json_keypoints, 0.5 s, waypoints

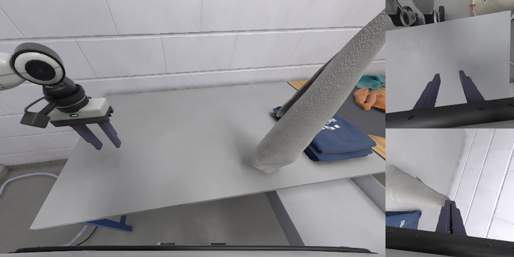R 396 -308 1332, 71 32 -63, 58 25 78, 3. L 399 286 969, 0 0 -100, -14 99 0, 50. Base. Head 0 48. Camera 149 0 1327, 67 0 -74, 0 -100 0
{"right": {"points": [311.0, -347.0, 1407.4, 389.4, -311.2, 1323.2, 402.5, -305.5, 1340.8]}, "left": {"points": [399.3, 285.5, 1089.2, 394.3, 320.1, 969.2, 404.1, 251.1, 969.1]}, "base": [0.0, 0.0, 0.000], "head": [0.001, 0.838]}

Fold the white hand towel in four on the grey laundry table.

{"right": {"points": [311.0, -346.9, 1407.4, 389.8, -310.8, 1323.7, 402.2, -305.5, 1340.5]}, "left": {"points": [398.9, 286.9, 1089.5, 394.2, 320.4, 969.2, 403.9, 251.4, 969.8]}, "base": [0.1, 0.0, 0.000]}
